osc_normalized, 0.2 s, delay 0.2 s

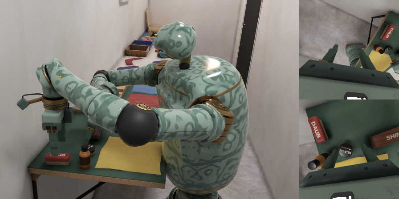R 448 -129 72, 33 -12 -94, -34 -94 0, 74. L 548 174 219, -1 -1 -100, -21 -98 1, 67. Base. Camera 494 976 674, -24 -90 -36, -97 23 6

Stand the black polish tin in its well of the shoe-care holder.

[0.004, 0.009, -0.004, 0.000, 0.000, 0.000, -0.34, 0.001, 0.004, -0.002, 0.000, 0.000, 0.000, -0.22, 0.000, 0.000, 0.000]
